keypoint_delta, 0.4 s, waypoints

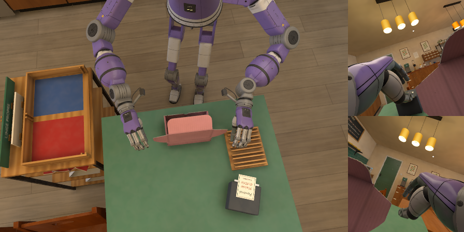R -136 990 247, 40 66 -64, 9 -72 -69, 31, tips 15 23 125, 21 69 125, 3 70 125, -12 70 122. L 213 1004 253, -25 63 -74, -9 74 67, 30, tips 15 -25 124, 21 -70 125, 5 -69 125, -12 -70 122. Base. Camera 2005, -2 94 34, 100 2 0

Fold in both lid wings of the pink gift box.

R519520465507497499508487495t500499500i500500500m500500500r500500500 L501500500500497497499504503t500500500i500500501r500501500 B500500500
